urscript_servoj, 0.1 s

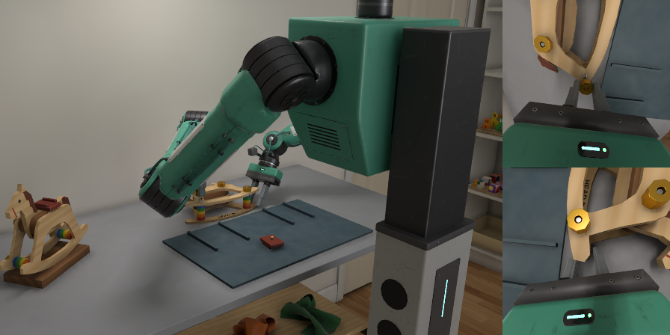R joints 62 36 -96 75 -71 51 -80, 585 -136 17, -14 53 -83, 97 26 1, 27. L joints 40 16 -50 89 40 -104 135, 588 84 103, 0 0 -100, -100 5 0, 25. Torso joints 721. Base. Camera -684 951 673, 73 -61 -31, -64 -77 2
servoj([1.0838, 0.6204, -1.6803, 1.3169, -1.2355, 0.8857, -1.4038]) # right
rq_move(193) # right
servoj([0.7067, 0.2814, -0.8640, 1.5454, 0.7057, -1.8102, 2.3628]) # left
rq_move(197) # left
set_torso([0.721])
set_base([0.000, 0.000, 0.0000])

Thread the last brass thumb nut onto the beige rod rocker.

servoj([0.7111, 0.2659, -0.8689, 1.5253, 0.6985, -1.8030, 2.3621]) # left
rq_move(219) # left
set_base([0.000, 0.000, 0.0002])
